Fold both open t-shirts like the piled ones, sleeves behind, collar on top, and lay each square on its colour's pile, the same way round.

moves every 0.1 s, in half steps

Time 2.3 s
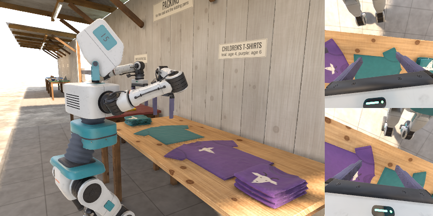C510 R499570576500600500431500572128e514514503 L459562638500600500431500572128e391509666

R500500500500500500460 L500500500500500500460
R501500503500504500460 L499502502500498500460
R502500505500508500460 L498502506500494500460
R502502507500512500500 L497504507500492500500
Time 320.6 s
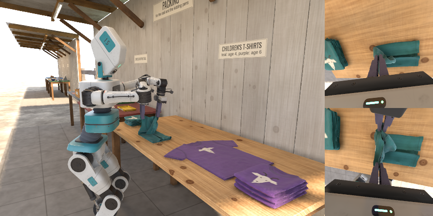C510 R461591653497598519547518413005e471538567 L488591671485598513545518413005e464524729

R494500521500492500500 L487500529500492500500 B500500482
R492500521500494500500 L490498526500492500500 B500500483
R493500519500494500500 L490500526500492500500 B500500484
R494500517501492498500 L489500524500494500500 B500500486
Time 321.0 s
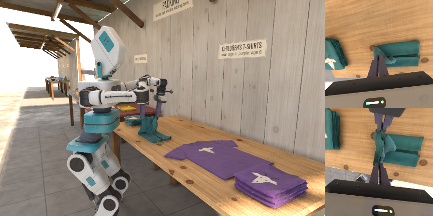C510 R461591654497598519547518414005e468537567 L488591671485598512546518413005e466525731

R494498517500494500500 L491500524502494501500 B500500487
R496498516500494500500 L491500522502494501500 B500500488
R497500514500494500500 L493500519500494500500 B500500489
R495500513500496500500 L494500517500496500500 B500500491
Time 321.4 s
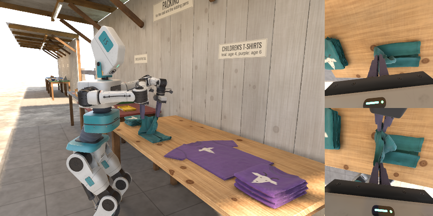C510 R461591654497598519548518414005e466537568 L488591672485598512547518414005e467526732

R495500513500496500500 L492500514500496500500 B500500492
R496500511 L493500512500496500500 B500500494
R497500507500498500500 L496500511 B500500495
R498500506500498500500 L496500511500498500500 B500500496
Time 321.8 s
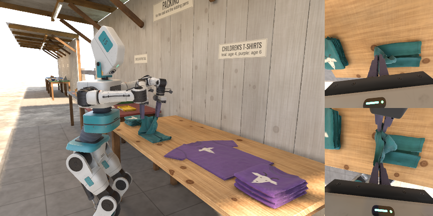C510 R460591655497598518548517414005e465537569 L487591673485598512547518414005e467526733

R498500506500498500500 L497498507
R498500506500498500500 L498498506500498500500
L498500506
R499500502
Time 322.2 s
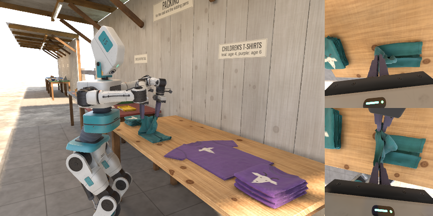C510 R460591656497598518549517415005e464537569 L487591674485598512548518414005e466526735

R499500502502498501500
hold
R500500500500500500500
hold
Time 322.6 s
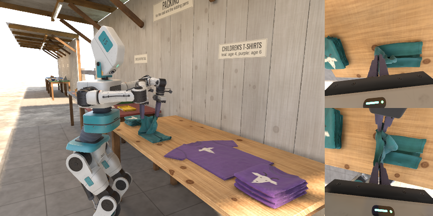C510 R460591656497598519550518415005e464537569 L487591674485598512548518414005e466526735

hold
R503500493502500501500 L505500493502500501500
R507500488504500501500 L508500486504500501500
R512502481507500505500 L510502480507500503500
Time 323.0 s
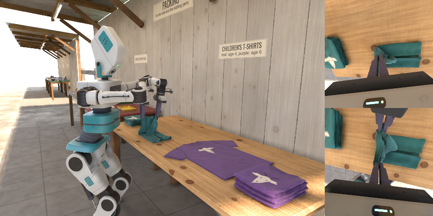C510 R461591654496598521550520416005e464538567 L488591672484598514548520415005e467526733

R514504475507500505500 L513504477507500505500
R516506470509500505500 L518506470509500505500
R517508466511500506500 L519508467511500504500
R521512461511500506500 L521510463511502504500
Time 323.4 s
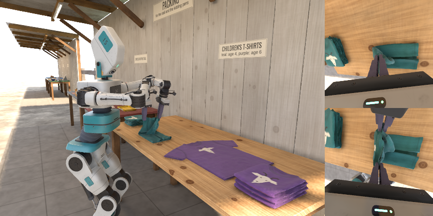C510 R465593647492596528549528417005e464542557 L492593665480596521547528416005e474526722

R521514461511500506500 L521512461511502506500
R521514463511500506500 L521516461511500506500e524492430
R521516463511500506500 L521518463511500504500e521488429
R520518465511500506500 L521516463511500504500e516492429
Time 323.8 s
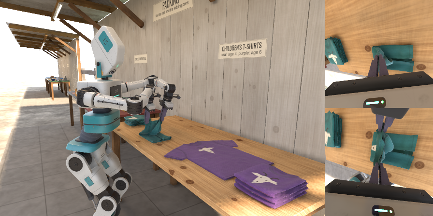C510 R470596639487593536547537420005e461548545 L497596657475592529545538419004e480525706

R520518465511500506500 L520518465509500504500e514496428
R520520465511500506500 L520520465509502505500e510500429
R519522467511500506500 L521522467509502505500e510512429
R518526468511500506500 L520526469511500504500e507524430
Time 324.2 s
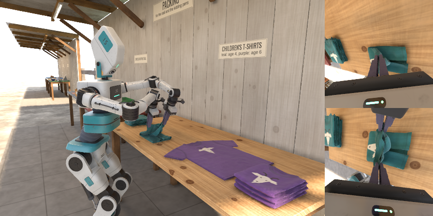C510 R474601631483588543545546424005e456555536 L501601649471589536543546422004e483525690

R518530468509500504500 L518530470511500504500e503528430
R516534470509500504500 L517534468509502505500
R516534470509500505500 L518534470509502504500
R515536472509500505500 L517536472509500504500
